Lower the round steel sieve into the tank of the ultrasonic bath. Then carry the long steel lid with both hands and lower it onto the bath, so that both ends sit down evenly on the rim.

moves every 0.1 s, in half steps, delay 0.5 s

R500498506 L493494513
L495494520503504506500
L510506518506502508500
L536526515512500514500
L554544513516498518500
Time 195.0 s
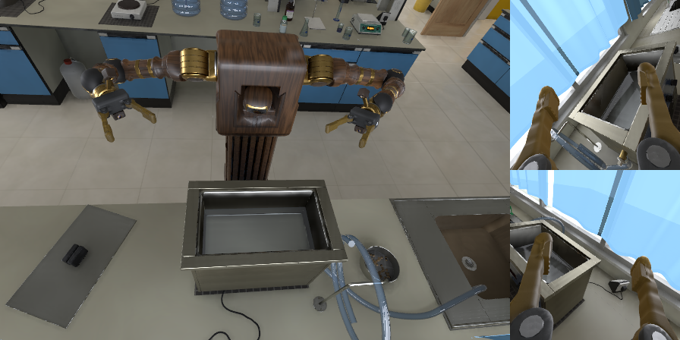C552 R435620371567508426426500433100e379648483 L580628385430508429433524570100e657638492

L570556511522498521500
L577564510524500521500
L581566508526500522500
L582568507529500522500
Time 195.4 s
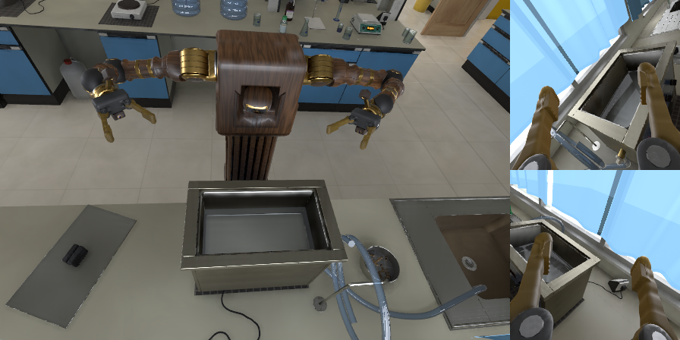C552 R434620371567508426426501433100e379648483 L581629386429508430432521571100e657639493

L582570507530500521500
L584570506530500518500
L582570504530498515500
L582570504531496514500
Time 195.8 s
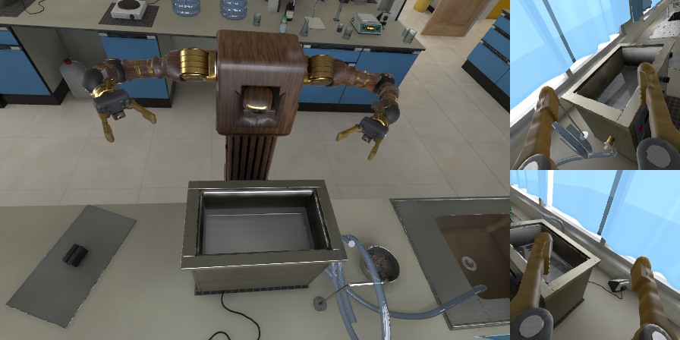C552 R435620371567508426426501433100e379648483 L594639386429509430430504571100e655647499

L582572504533494509500
L581572506534490508500
L582572504534484505500
L584572503534480502500e516464457
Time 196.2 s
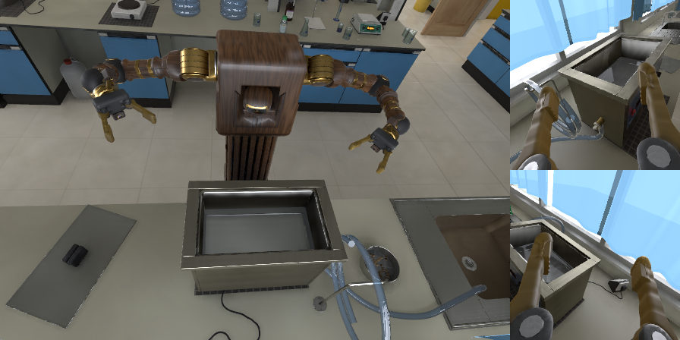C552 R435620371567508426426501433100e379648483 L608652385429512431430484570100e653652503

L581572500532476498500e518456456
L579572496532472495494e519452449
L575572492532468492500e520444444
L570572487531466494490e519446440
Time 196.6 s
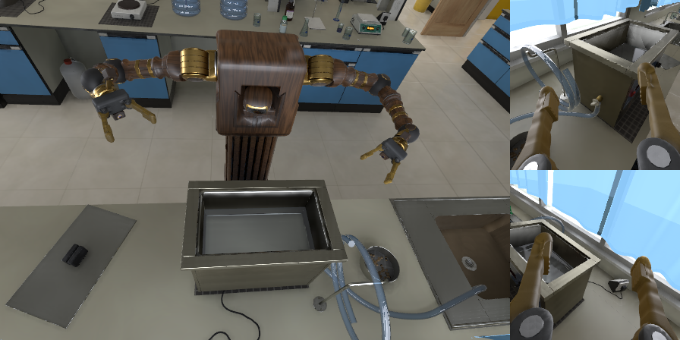C552 R435620371567508426426501433100e379648483 L623664385431522431428467562100e653650503

L566570483530464492500e519442432
L563568480527464492494e518434420
L560564478525462491500
L558560475524460490493
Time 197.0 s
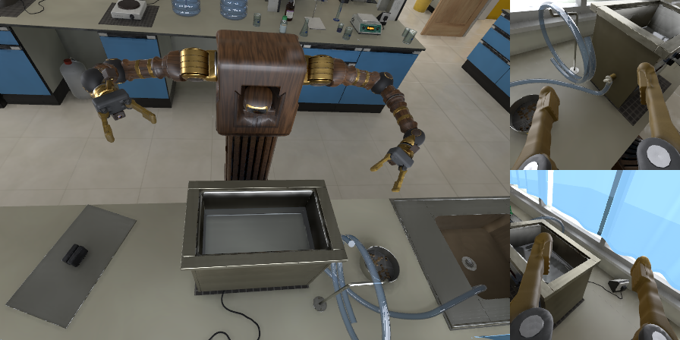C552 R435620371567508426426501433100e379648483 L638678383442536427420458543095e654647502

L557558472521460490500
L551528447512458487491
L554560461520456486500
L550568459522454485490
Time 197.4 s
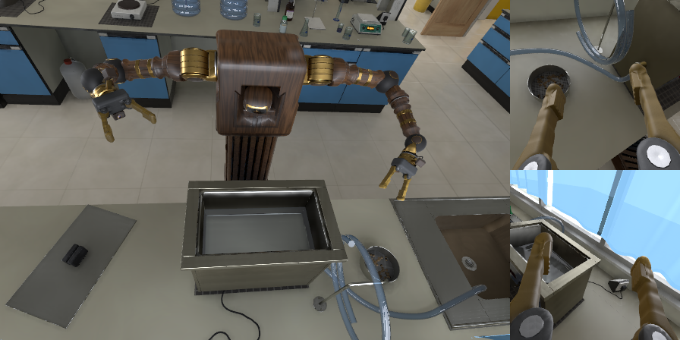C552 R435620371567508426426501433100e379648483 L650691379459551424412456518083e656642497

L547582462524454487500
L542574448520454488491
L539574443517454488500
L536574440515454490495
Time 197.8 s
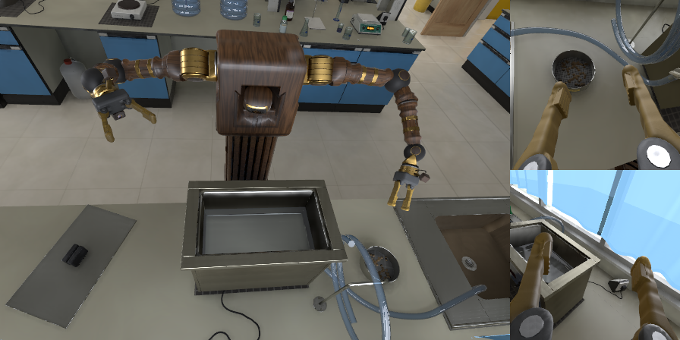C552 R435620372567508426426501433100e379648483 L661701370480561423408461493067e658633485

L530564449513460490500
L521550461510466493500
L512530479506476494500
R502496507
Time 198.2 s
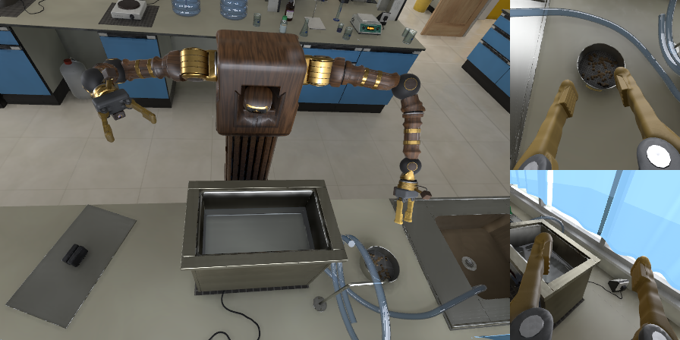C552 R435620372567508426426501433100e379648483 L670715362504571430412470464049e655625464

hold
hold
hold
hold
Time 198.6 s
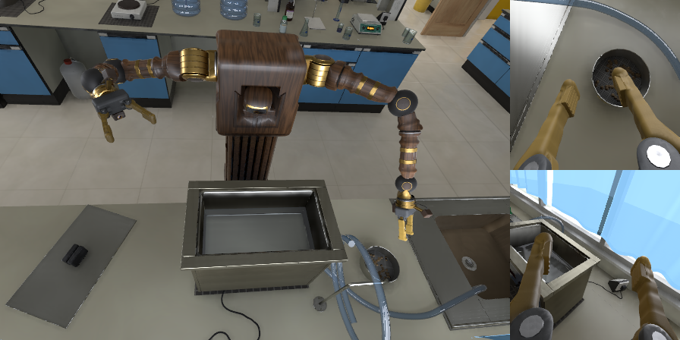C552 R435620371567508426426501433100e379648483 L675726353522575438421477444044e645628442

hold
hold
L502496510
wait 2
L502496510
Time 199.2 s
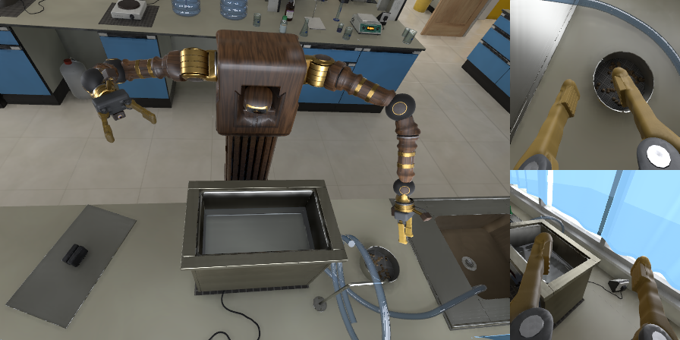C552 R435620371567508426426501433100e379648483 L675727352525575439423478440044e642628437

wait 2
R502498507 L502496507
R500506506e492482468 L502504507e472532465
R500522506e492498468 L502520507e472548465
R500540506e492514468 L503540508e474566467
R500554506e492526470 L502556507e474584469
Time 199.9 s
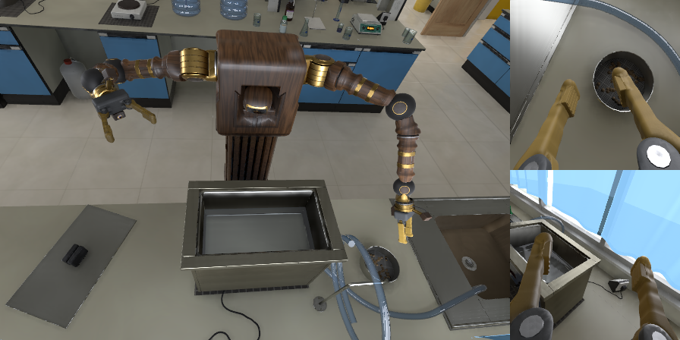C552 R435620371567508426426501433100e379648483 L675727352525575439423478441044e642628437

R503560506e492530470 L502562507e475590471
R503562506e492532470 L502562507e477592472
R502558507e492532470 L502556507e477586472
R500554506e494532469 L502554507e478582474
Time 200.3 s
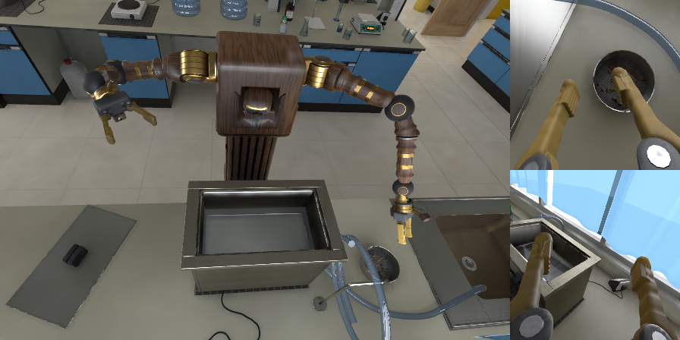C552 R435623371567508426426501433100e379650483 L675729352525575439423478441044e641629437

R500546506e492526468 L500546508e478576474
R500544506e492524468 L500546508e478574474
R500540506e491522466 L502540507e477568472
R500528506e491514466 L502526507e477556472
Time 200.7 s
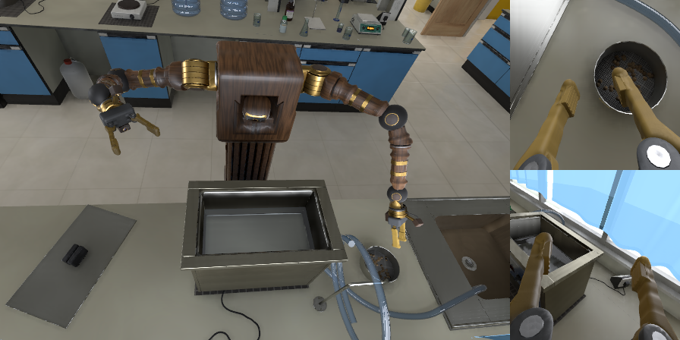C552 R435633371567508426426501433100e380659483 L675740352525576440423478440044e641640436

Le478540471
hold
hold
hold
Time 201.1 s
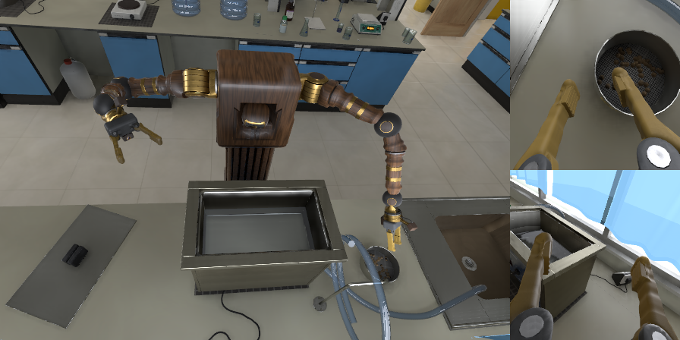C552 R435642371567508426426501433100e380668483 L675749352525575440423478440044e641649436

L502498507
hold
L502500507
L503512500
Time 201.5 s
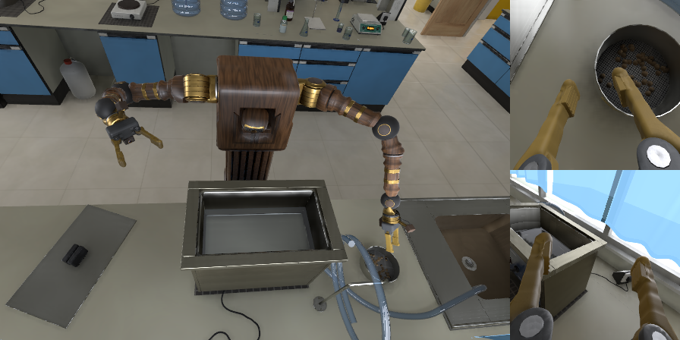C552 R435645371567508426426501433100e379673482 L675751352525575440423478440044e641653436

L504526490499500499496
L504542484
L504550487499500499493
L503548494
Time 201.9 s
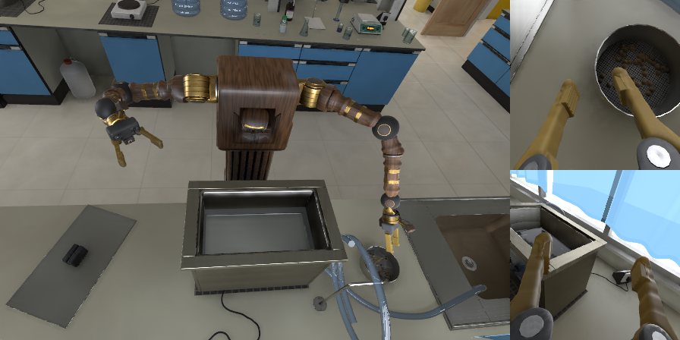C552 R435645371567508426426501433100e379673482 L675752352525575440423478440044e641653436

L503538503
L502522507
hold
L499500510
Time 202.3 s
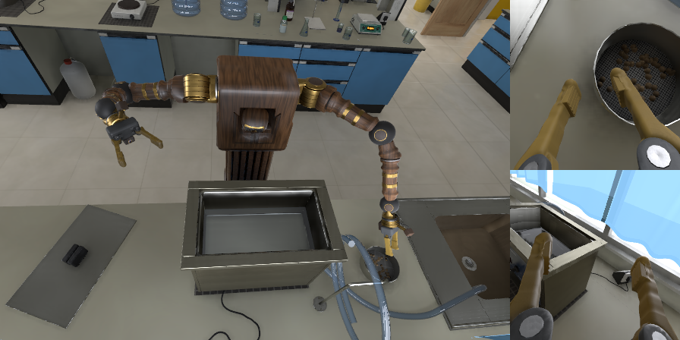C552 R435645371567508426426501433100e379673482 L676757349526575439422478441037e640658435

L500498511501498499464
hold
hold
hold
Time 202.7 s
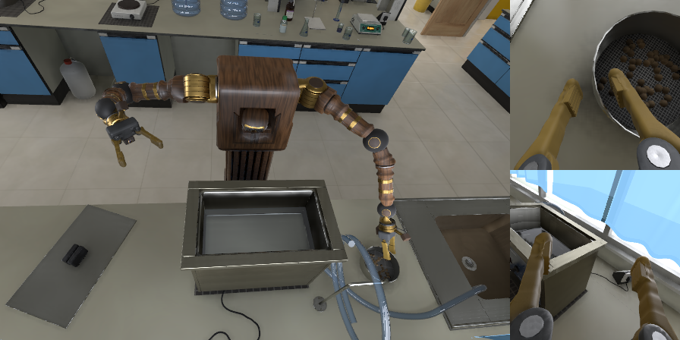C552 R435645371567508426426501433100e379673482 L676763347526575439422478441036e638668434

hold
L500496511500500500500
hold
hold
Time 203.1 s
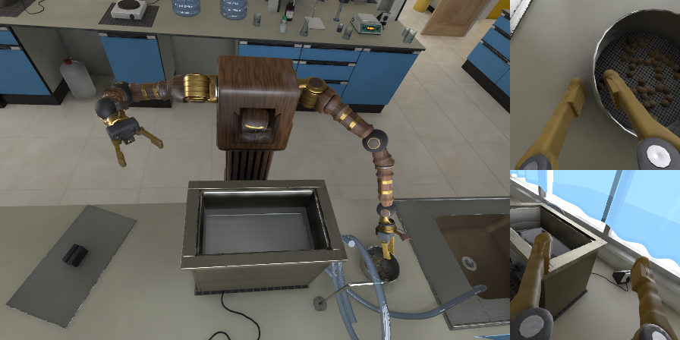C552 R435645371567508426426501433100e379673482 L676764347526575439423479440015e637668433

hold
hold
hold
L500494508
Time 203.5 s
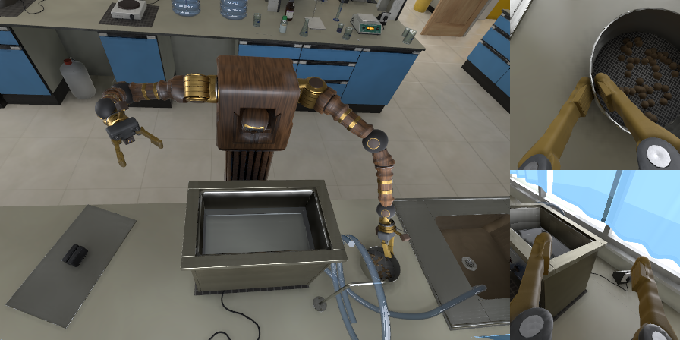C552 R435645371567508426426501433100e379673482 L676764347526575439423479440002e637668433

hold
hold
L500476520
L498460540
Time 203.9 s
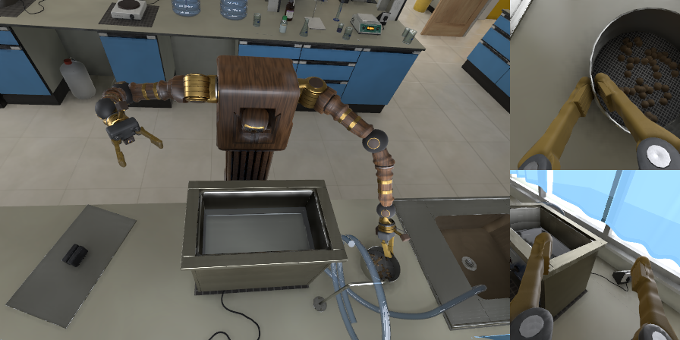C552 R435645371567508426426501433100e379673482 L676764347526575439422479440002e637668433

L497436564499502499500
Re494474469 L493418582e536420540
L490402588500508500500
L486390584500516500500
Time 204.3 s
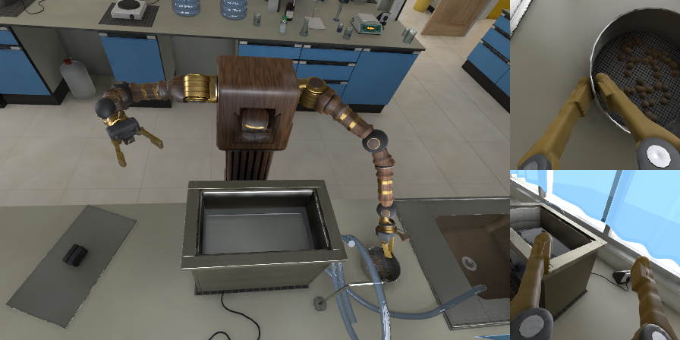C552 R435645371567508426426501433100e379673482 L676764347526575439422479440002e637668433

L481382565500528500500
L477376544499536501500
L475372526499544501500
L475374515500546500500
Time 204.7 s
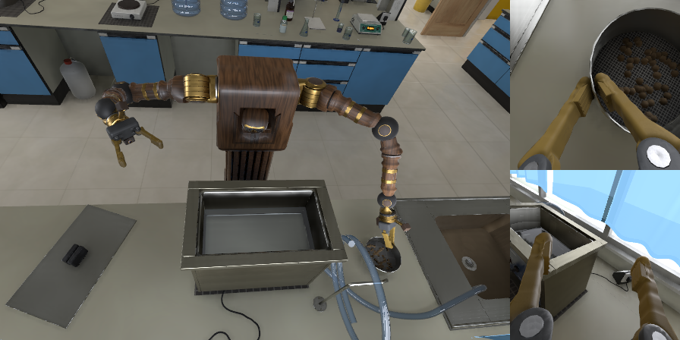C552 R435645371567508426426501433100e379673482 L675754357526575439422480441002e643656439

L476374510500548500500
L475376509500548500500
L475376509500548500500e489464509
L473376510500548500500e489472503
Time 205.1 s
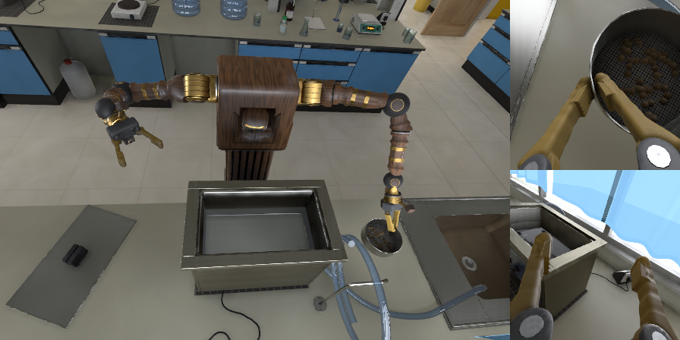C552 R435645371567508426426501433100e379673482 L672735366516575436413480455002e650639454

L473376510500548500500e489478497
L473378510499548501500e487482488
L473378510499548501500e487486476
L470378510499548501500e487490468
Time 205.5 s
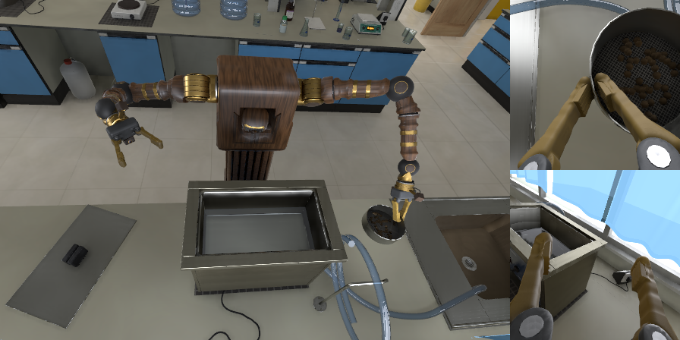C552 R435645371567508426426501433100e379673482 L667716367498575434404480480002e649627463

L468378510500548500500
L463378509499548501500
L449380507499548501500
L431388500499548501500
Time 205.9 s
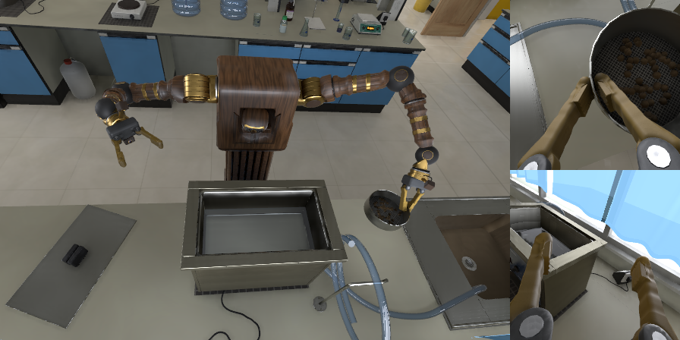C552 R435645371567508426426501433100e379673482 L663697367480575437402480507002e648621469

L408402492500542500500
L389422485500536500500
L375446477501528501500e460482426
L369466474500520503500e459482427
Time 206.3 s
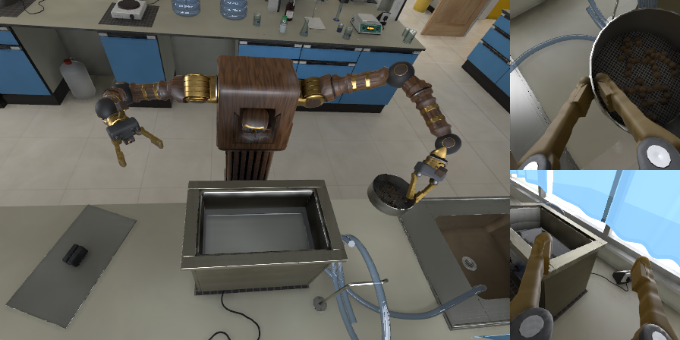C552 R435645371567508426426501433100e379674482 L658678368463575445408480534002e646617470

R502496507 L368482470500512503500e456484427
L368492470500508503500
L366496468500506500500
L365498467500506500500
